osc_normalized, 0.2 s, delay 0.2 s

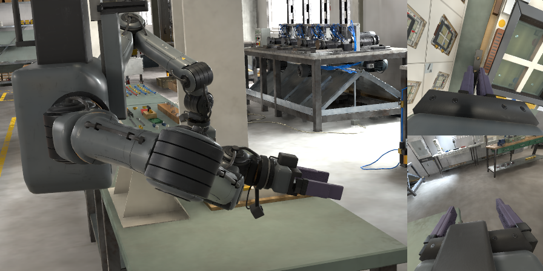R 536 -202 213, 97 0 -26, 0 -100 0, 94. L 300 433 112, -6 17 -98, 96 29 -1, 13. Base. Camera 218 -1383 575, 6 98 -20, 100 -7 -6

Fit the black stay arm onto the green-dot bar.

[0.000, 0.000, 0.000, 0.000, 0.000, 0.000, -1.00, 0.219, 0.102, 0.158, -0.001, 0.000, -0.012, 1.00, 0.000, 0.000, 0.000]
